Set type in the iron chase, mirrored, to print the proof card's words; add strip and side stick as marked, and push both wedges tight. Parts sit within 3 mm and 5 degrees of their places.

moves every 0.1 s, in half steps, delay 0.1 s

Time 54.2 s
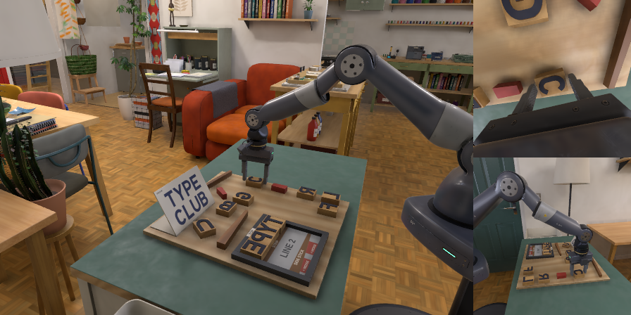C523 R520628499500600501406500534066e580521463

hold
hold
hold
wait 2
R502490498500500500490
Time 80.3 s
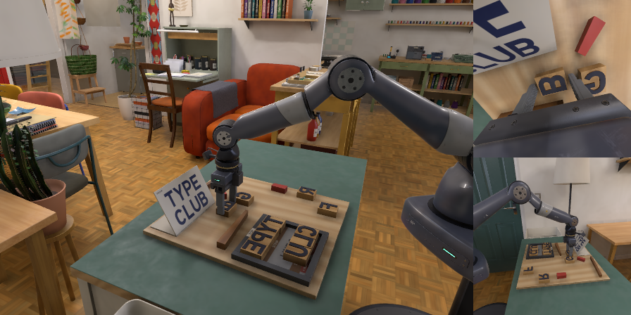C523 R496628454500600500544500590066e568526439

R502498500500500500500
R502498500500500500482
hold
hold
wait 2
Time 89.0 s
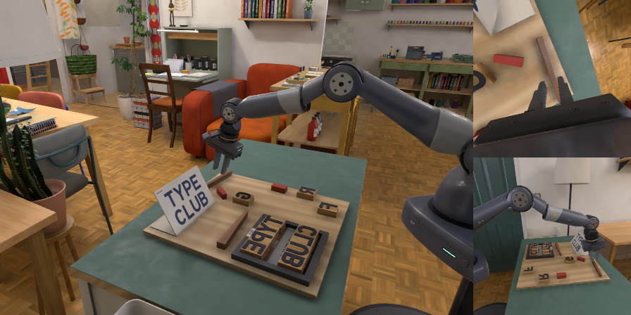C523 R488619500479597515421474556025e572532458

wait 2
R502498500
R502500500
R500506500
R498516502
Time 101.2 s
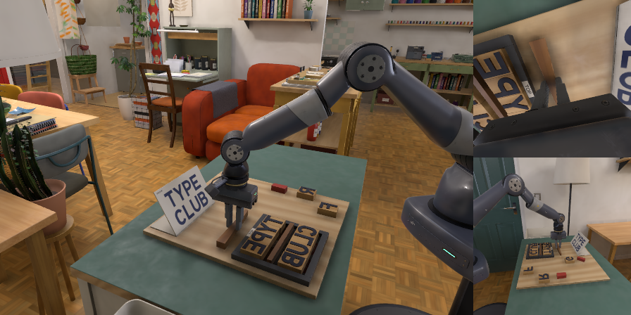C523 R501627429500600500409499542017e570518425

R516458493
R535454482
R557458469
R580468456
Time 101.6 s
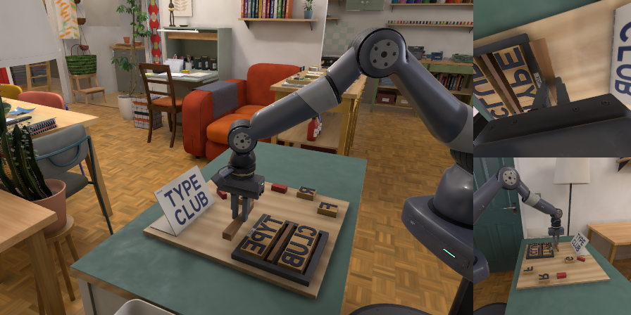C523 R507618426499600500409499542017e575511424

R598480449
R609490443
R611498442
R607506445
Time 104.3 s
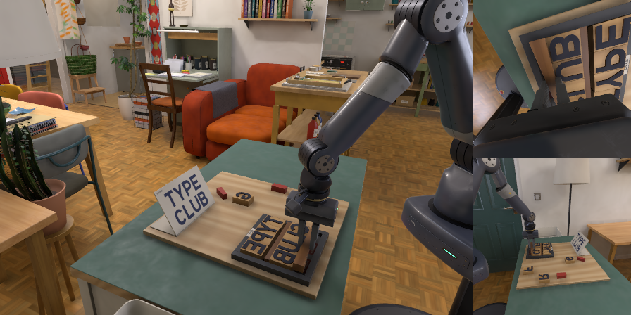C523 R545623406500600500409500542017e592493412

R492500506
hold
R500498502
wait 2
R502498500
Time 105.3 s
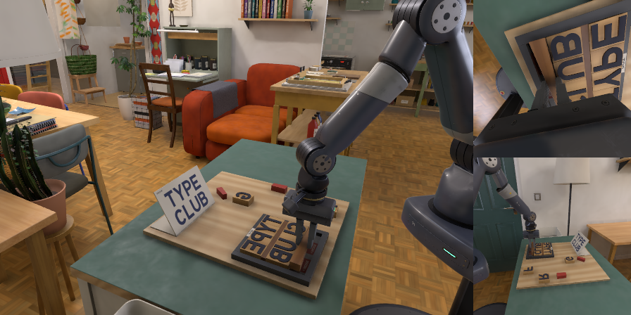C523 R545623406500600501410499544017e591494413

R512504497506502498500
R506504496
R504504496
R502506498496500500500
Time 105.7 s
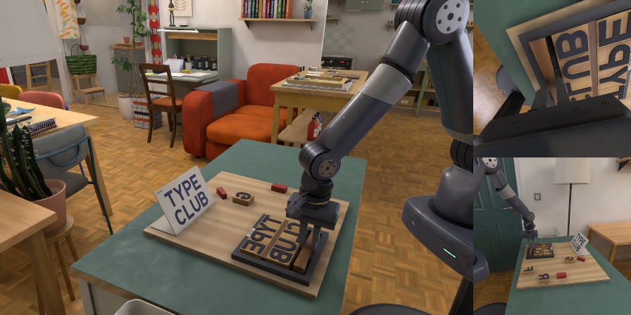C523 R547624405501600504411499545017e591494411

R502506500494500502500
R500508500
R500510500496500502500
R500508500
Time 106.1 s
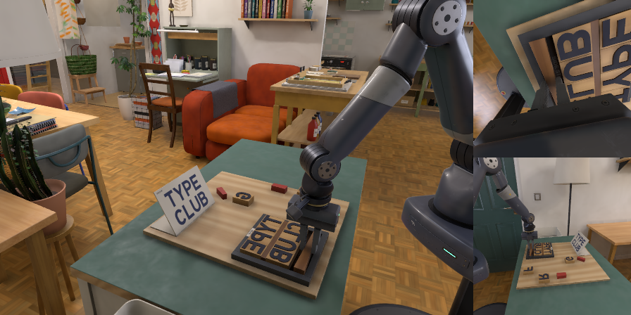C523 R547626405501600502411500545017e590495411

R500506500498500502500
hold
hold
R500500500500500500510
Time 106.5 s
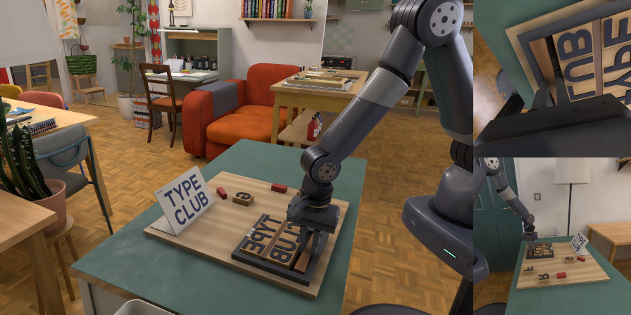C523 R547627405500600500411500545017e590495412

R500500500500500500504
hold
R502494500
R502486500
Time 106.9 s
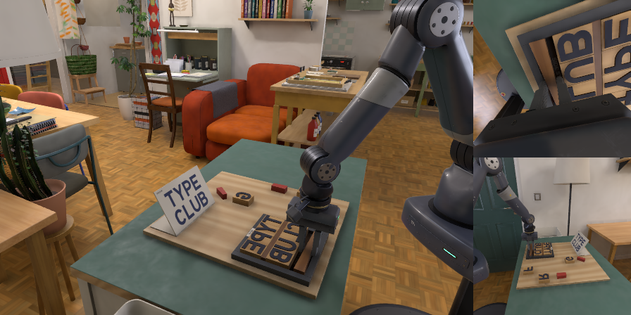C523 R547627405500600501411500545021e589495411

R500474504
R496466508500502500500
R485464523500508500500
R470464542500512500539
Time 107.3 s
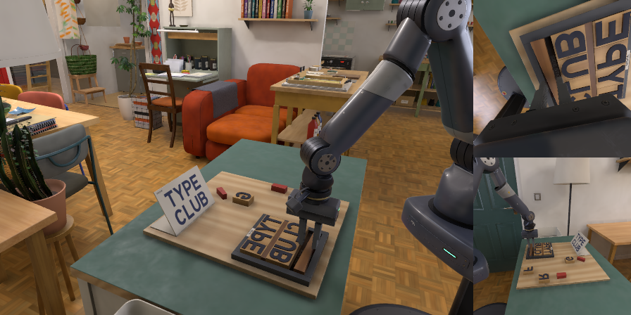C523 R546621406500600501411500546021e593493412

R453470566500518500500
R442480585500522500500
R433486595500526500500
R427486602500528500500
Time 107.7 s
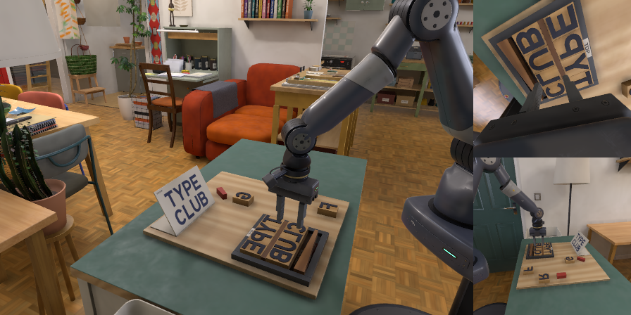C523 R535616421500600500419500558049e592493420

R427490604500528502500
R427494604500528502500
R429498602500528500500
R429504602502528500500
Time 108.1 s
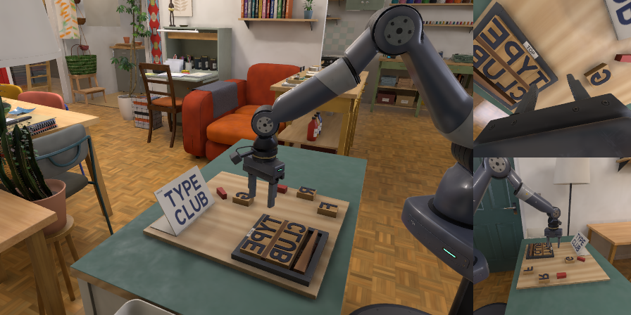C523 R518614444500600500433500575060e584500431

R427508602502528502500
R429510600502528502500
R433512593500526502500
R438512585500524502500
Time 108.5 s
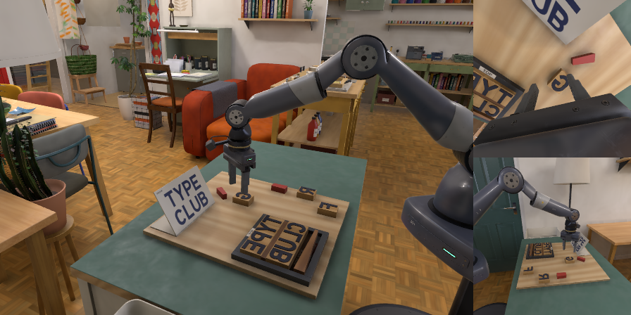C523 R502616466500600500451500587060e575515443

R453510564502518502500
R468510546502512502500
R483508523
R494508508500502500500
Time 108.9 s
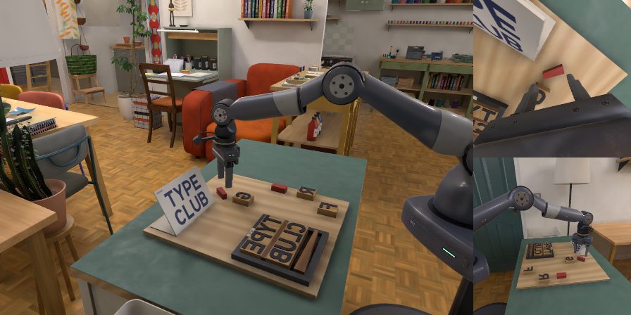C523 R493619479500600500462500592060e569532450

R500504500
R502502500
hold
hold
hold
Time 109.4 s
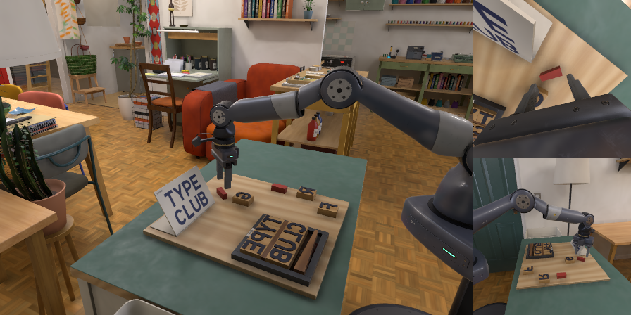C523 R493620479500600500462500593060e568534451

R502498498
R502500498
R502506498
R502514500
R502526500
R502532500500498502500
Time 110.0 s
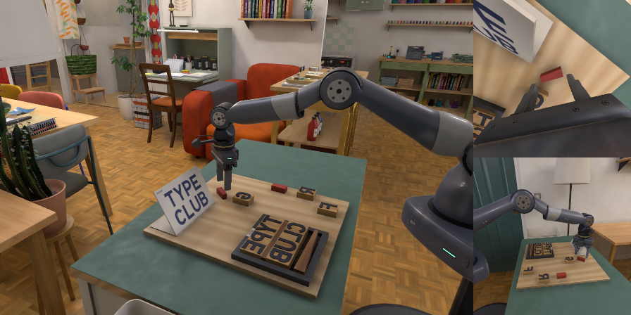C523 R493622479500600500462500593060e568535451

R502528498
R502514500
hold
hold
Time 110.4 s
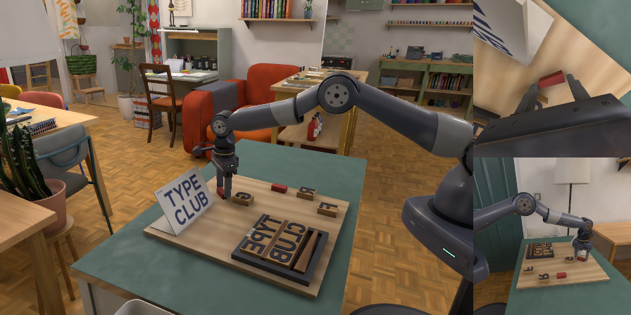C523 R493628479499600500461499592060e567538452

hold
R502498500500500500482
hold
hold
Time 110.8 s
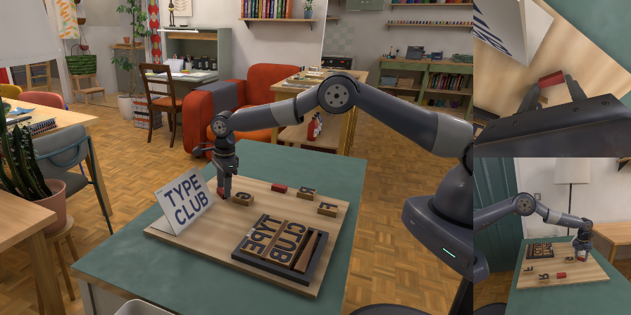C523 R493628479499600500461499592050e567538452

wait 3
R502498498500500500490
hold
R502498498
R502498498
hold
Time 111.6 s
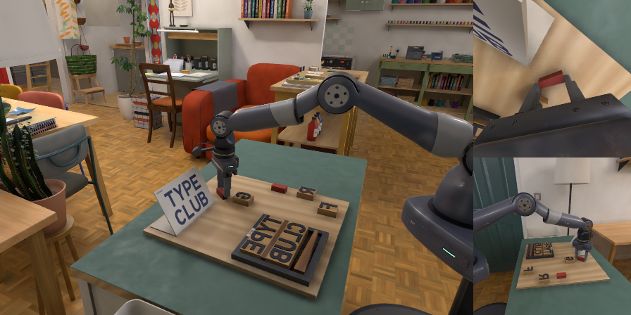C523 R493628479500600500461499592049e567538452

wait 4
R502490500
R504480498
R506466494500502500500
R511456487500504500500
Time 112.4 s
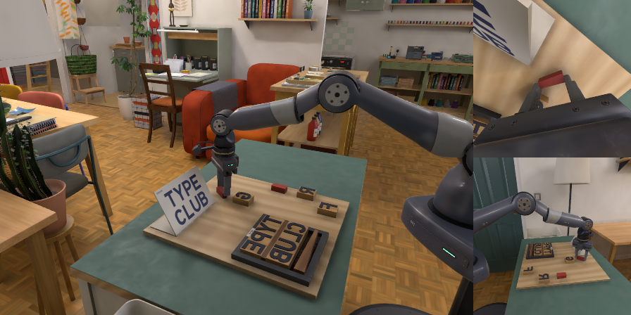C523 R493626478500600500461499592049e567536451

R524454469500510500500
R540458450500516500500
R556470427500522500500
R568480411500528500500
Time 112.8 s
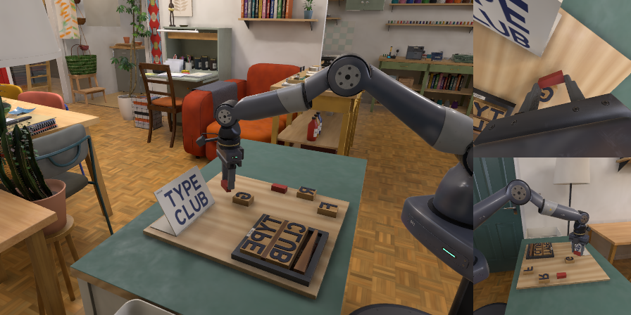C523 R498618472499600501468499595049e571524447

R577484400500532500500
R579486398498532498500
R579490398498532498500
R577494402500532498500
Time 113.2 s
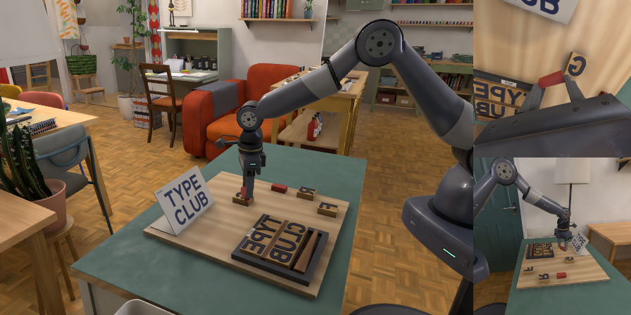C523 R513614451499600501490499600049e581505436

R579498400500532500500
R579504398498532500500
R579508400498532500500
R577510402498532498500
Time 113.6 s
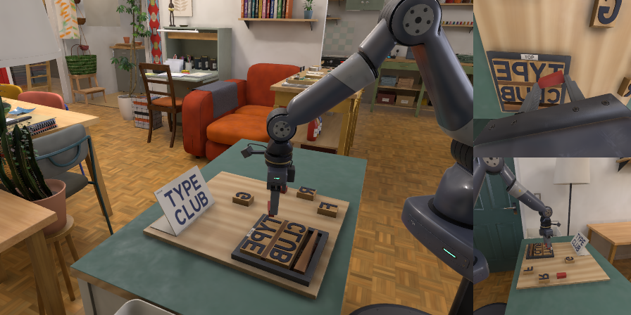C523 R530614429499600501515499599049e590494425

R573510404498530498500
R568512411500530500500
R556510427500524500500
R543510446498518500500
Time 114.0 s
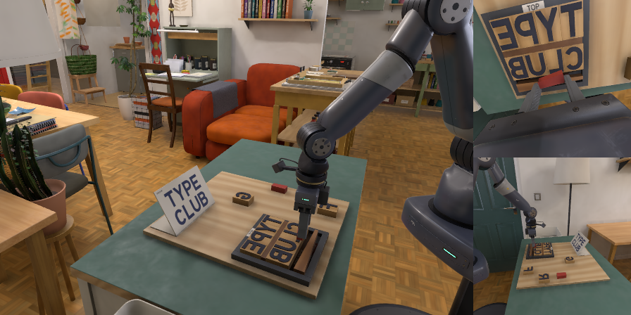C523 R546616408499600501537499593049e597489414

R525508471498510500500
R511510487
R504508496500502500500
R500506500
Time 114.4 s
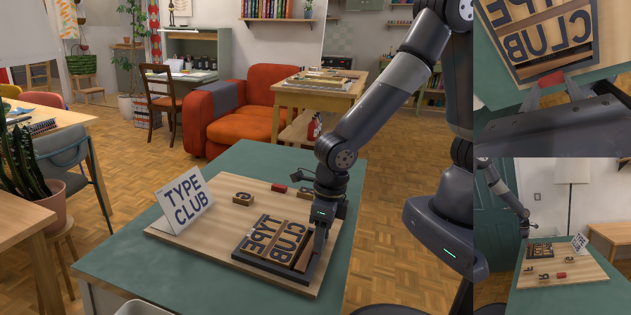C523 R552618400499600500545500589049e598489410

R500502502
R500502502
hold
hold
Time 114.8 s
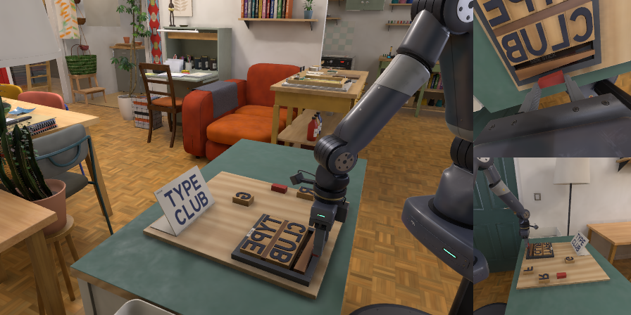C523 R552619400499600501546500589049e598489410

hold
hold
hold
R500498504
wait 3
R502504502
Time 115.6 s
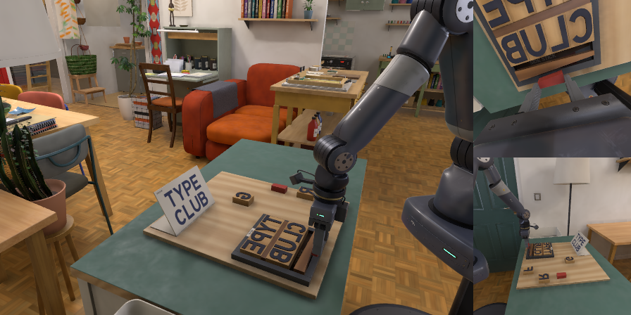C523 R552619400499600501546500589049e598489410

R500510502
R498514504
R496514504
R490510506
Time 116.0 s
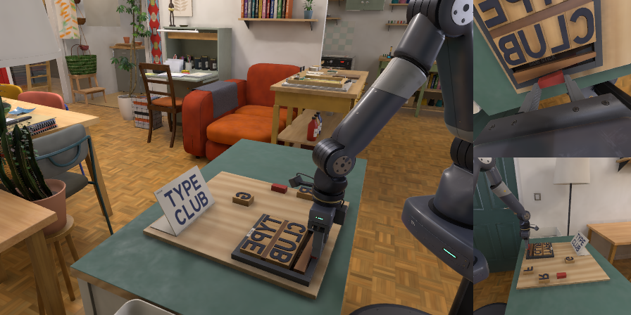C523 R552622401499600501546500589049e596491410

R486506509
R486504509
R490502506
R494504504
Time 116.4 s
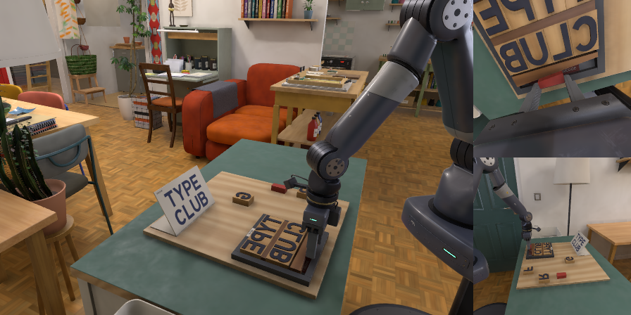C523 R549624402499600501546500589049e593492410

R496508504
R500512502
R500512500
R500512500
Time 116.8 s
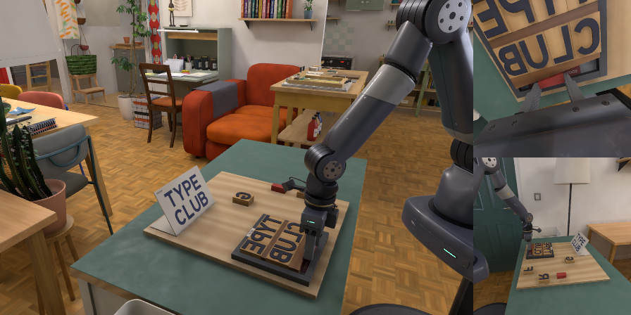C523 R549626403499600501546500589049e592494411

R502508502
hold
hold
R500500498498500498510
R498500492498500498505
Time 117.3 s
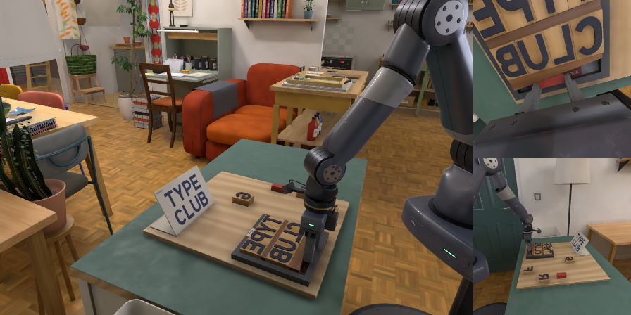C523 R549627403499600501546500589049e590495410

R495500486500500500500
R495498482
R493498478
R491498476
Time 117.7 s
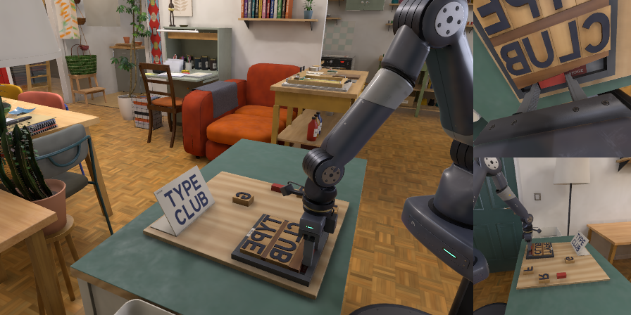C523 R547627400500600500546500589054e590495409

R493498480
R493498484
R495498488
R498498492
